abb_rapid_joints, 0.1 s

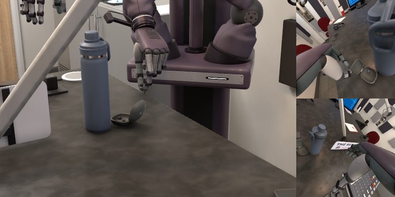R joints 2 5 8 100 -30 42 15, 601 -309 1039, 0 0 -100, 100 0 0, 114, tips 15 -24 137, 21 109 141, 4 109 141, -13 110 136, -28 111 118. L joints -67 54 -44 99 -36 36 106, 649 -32 869, 15 -6 -99, -75 -66 -7, 3, tips 15 -29 139, 15 -55 140, 7 -38 65, -9 -37 57, -23 -35 52. Torso joints 387. Camera 1846 297 1284, -91 -24 -34, -25 97 -2
T_ROB_R: MoveAbsJ [2.1,4.7,7.9,99.7,-30.4,42.4,15.4], vmax, fine, tool0;
T_ROB_R: g_MoveTo 114.2;
T_ROB_R: Set_thumb [15.1,-24.4,137.4];
T_ROB_R: Set_index [21.1,109.2,140.6];
T_ROB_R: Set_middle [3.9,109.5,140.5];
T_ROB_R: Set_ring [-12.6,110.0,135.9];
T_ROB_R: Set_little [-28.1,111.1,118.2];
T_ROB_L: MoveAbsJ [-67.4,53.8,-43.8,98.5,-35.8,36.5,105.7], vmax, fine, tool0;
T_ROB_L: g_MoveTo 2.7;
T_ROB_L: Set_thumb [15.3,-28.7,139.2];
T_ROB_L: Set_index [14.8,-54.8,140.3];
T_ROB_L: Set_middle [7.1,-38.1,65.2];
T_ROB_L: Set_ring [-9.1,-36.6,57.4];
T_ROB_L: Set_little [-23.2,-35.3,52.1];
Set_torso [387.4];

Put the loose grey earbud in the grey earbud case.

T_ROB_L: MoveAbsJ [-67.4,59.7,-42.2,90.1,-31.3,47.6,112.5], vmax, fine, tool0;
T_ROB_L: g_MoveTo 0.4;
T_ROB_L: Set_thumb [16.0,-38.5,136.6];
T_ROB_L: Set_index [16.8,-44.5,136.9];
T_ROB_L: Set_middle [7.1,-38.1,65.1];
T_ROB_L: Set_ring [-9.1,-36.6,57.3];
T_ROB_L: Set_little [-23.2,-35.0,52.2];
